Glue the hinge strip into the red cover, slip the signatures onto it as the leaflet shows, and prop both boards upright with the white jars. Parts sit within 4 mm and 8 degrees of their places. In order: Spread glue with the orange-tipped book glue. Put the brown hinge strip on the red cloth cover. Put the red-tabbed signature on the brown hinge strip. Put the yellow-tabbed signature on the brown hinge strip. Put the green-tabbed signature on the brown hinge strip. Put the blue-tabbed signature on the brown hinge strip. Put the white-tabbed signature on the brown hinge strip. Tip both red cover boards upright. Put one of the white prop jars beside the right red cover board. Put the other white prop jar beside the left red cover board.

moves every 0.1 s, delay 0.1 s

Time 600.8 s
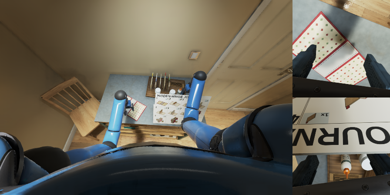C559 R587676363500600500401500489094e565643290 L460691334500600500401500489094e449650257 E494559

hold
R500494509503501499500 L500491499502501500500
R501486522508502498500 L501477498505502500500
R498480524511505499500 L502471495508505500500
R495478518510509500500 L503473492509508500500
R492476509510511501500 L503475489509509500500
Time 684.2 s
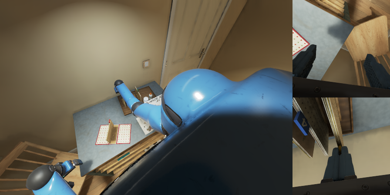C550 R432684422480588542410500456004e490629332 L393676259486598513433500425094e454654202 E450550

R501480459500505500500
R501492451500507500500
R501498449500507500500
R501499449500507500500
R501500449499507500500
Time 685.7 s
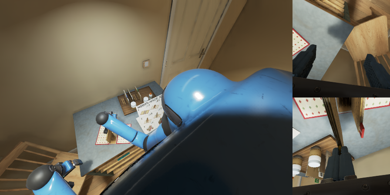C550 R434680343496588547400500491004e508651289 L393676259485598513433500425094e454654202 E450550

R490516460
R492512476499501499500
R497504492
hold
hold
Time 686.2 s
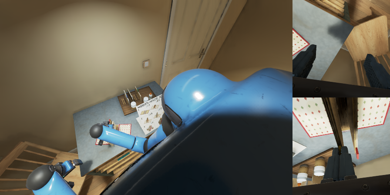C550 R432684329498588547400501495004e509652286 L393676259486598513433500425094e454654202 E450550

hold
hold
R495501507
R490503515
R489503518500500501500
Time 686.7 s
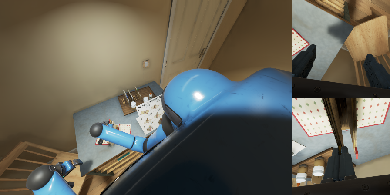C550 R430685332498588547400501495004e508652286 L393676259485598513433500425094e454654203 E450550

R490503517
R490503510
R492503503
R495502499
R498503499
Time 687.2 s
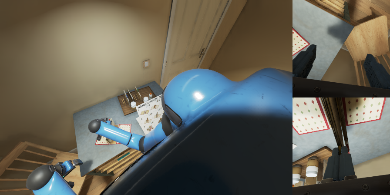C550 R425687337498588547400500495004e502650288 L393676259485598513433500425094e454654202 E450550

R500505500
R501507500
R500508500
R500508500
R500507500
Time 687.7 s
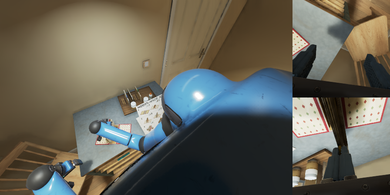C550 R425691337497588547400500495004e503650288 L393676259485598513433500425094e454654202 E450550

R501507499
R500504500501500500500
R500501500
hold
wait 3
R500500501
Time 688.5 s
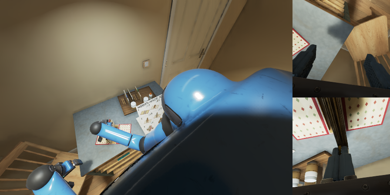C550 R425693337498588547400500495004e503650288 L393676259485598513433500425094e454654202 E450550

hold
hold
hold
R500501501500500500514
hold
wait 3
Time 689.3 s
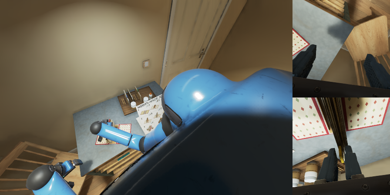C550 R425693337498588547400500495018e503650288 L393676259485598513433500425094e454654202 E450550

hold
R501490500
R502475502
R506470512500499500500
R515477528499497500500
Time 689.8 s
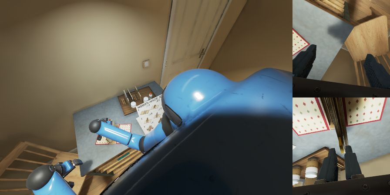C550 R426685340497588547400500494018e503650289 L393676259485598513433500425094e454654202 E450550

R522486540499495500503
R525493543499494499500
R525495544498494499505
R525496543498494499500
R524496543499494500500
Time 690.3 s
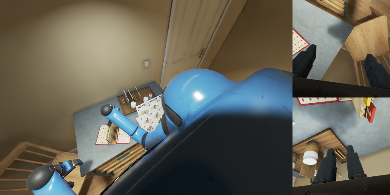C550 R437680361493590543401500484023e506651294 L393676259485598513433500425094e454654202 E450550

R524496543499495500500
R524497543499495499505
R525497544499494499500
R525497544499494499500
R524497544499495500500
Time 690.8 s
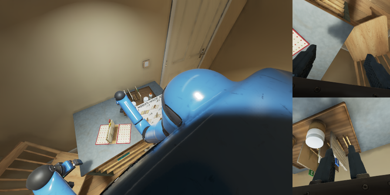C550 R452679388489591539404501472028e507648305 L393676259486598513433500425094e454654202 E450550

R524498543499495500500
R525498543499495499500
R525498543499494499500
R525498543498494500500
R524499543498494500500
